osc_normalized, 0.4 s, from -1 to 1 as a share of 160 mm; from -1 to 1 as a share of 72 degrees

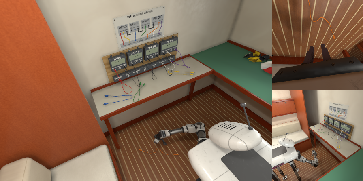R 682 153 206, 32 17 -93, -47 88 0, 25. Base. Camera 12 524 1705, 69 -24 -68, -42 -90 -11

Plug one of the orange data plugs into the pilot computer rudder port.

[0.104, 0.438, -0.373, 0.001, 0.001, 0.080, 0.54, 0.000, 0.000, 0.000]
